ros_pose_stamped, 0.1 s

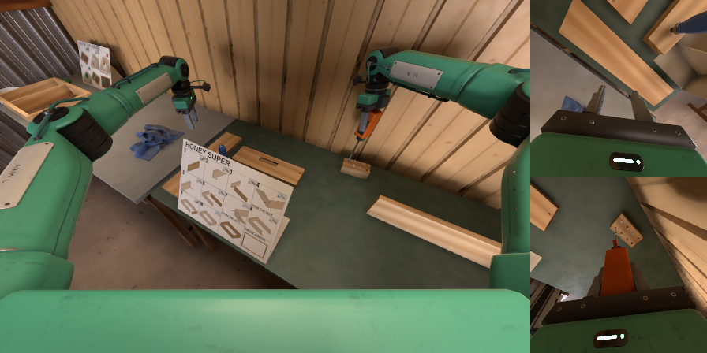R 714 -389 1060, -21 -13 -97, 50 -87 0, 42. L 800 306 1018, -1 1 -100, -100 2 1, 48. Base. Head 0 50. Camera 135 -1 1459, 64 0 -77, 0 -100 0
right_pose: {position: {x: 0.7143, y: -0.3888, z: 1.0602}, orientation: {x: 0.959, y: 0.255, z: -0.121, w: 0.034}}
right_gripper: {position: 0.0418}
left_pose: {position: {x: 0.8004, y: 0.3059, z: 1.0182}, orientation: {x: 0.702, y: -0.713, z: -0.005, w: 0.001}}
left_gripper: {position: 0.0479}
base: {forward: 0.0000, left: 0.0000, turn_left: 0.000}
head: {pan: -0.001, tilt: 0.873}

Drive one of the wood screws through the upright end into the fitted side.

right_pose: {position: {x: 0.7141, y: -0.3892, z: 1.0608}, orientation: {x: 0.959, y: 0.255, z: -0.121, w: 0.034}}
right_gripper: {position: 0.0320}
left_pose: {position: {x: 0.7998, y: 0.3059, z: 1.0186}, orientation: {x: 0.702, y: -0.712, z: -0.004, w: 0.001}}
base: {forward: 0.0001, left: 0.0000, turn_left: 0.000}
